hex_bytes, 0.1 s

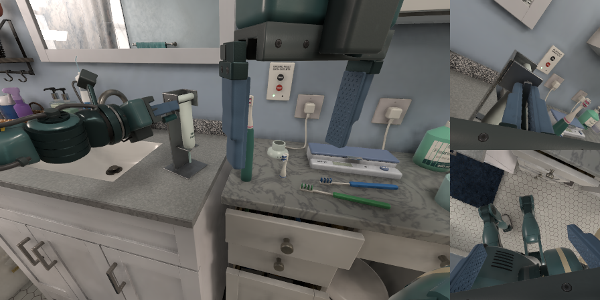R 66 77 164, 0 100 0, 94 0 35, 110. L -125 107 420, 55 0 84, 78 -37 -51, 9. Camera 306, 0 46 89, 100 0 0

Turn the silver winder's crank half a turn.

8008008008008008000008067ED8007FF8049E5FED
